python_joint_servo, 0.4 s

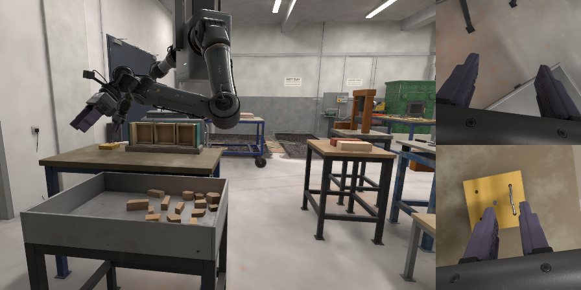R joints 40 84 -82 68 -23 1 -70, 399 -755 906, 41 -23 -88, -50 -87 -1, 28. L joints 0 38 -23 128 24 -82 -146, 492 305 1056, 67 25 -70, 35 -94 0, 68. Torso joints 539. Base. Camera 392 1158 1141, -38 -91 -18, -92 39 1
right.servo_j([0.704, 1.467, -1.424, 1.186, -0.403, 0.023, -1.224])
right.gripper.move(0.028)
left.servo_j([-0.006, 0.659, -0.409, 2.236, 0.415, -1.438, -2.549])
left.gripper.move(0.068)
torso.move(0.539)
base.move(0.000, 0.000, 0.000)

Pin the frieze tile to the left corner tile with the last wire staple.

right.servo_j([0.719, 1.313, -1.423, 0.939, -0.408, 0.094, -1.288])
left.servo_j([-0.008, 0.658, -0.409, 2.236, 0.415, -1.437, -2.550])
